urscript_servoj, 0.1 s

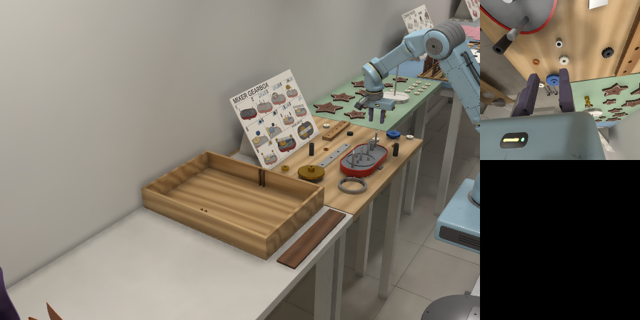R joints -6 31 -25 100 -5 60 50, 553 -117 971, -1 -7 -100, 100 1 -1, 33. Torso joints 488. Base. Camera -121 1568 1702, 56 -70 -46, -79 -61 -4
servoj([-0.1086, 0.5378, -0.4428, 1.7483, -0.0854, 1.0457, 0.8807])
rq_move(137)
set_torso([0.488])
set_base([0.000, 0.000, 0.0000])

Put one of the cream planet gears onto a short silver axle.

servoj([0.0165, 0.6188, -0.3999, 1.6964, -0.0163, 1.0173, 0.7755])
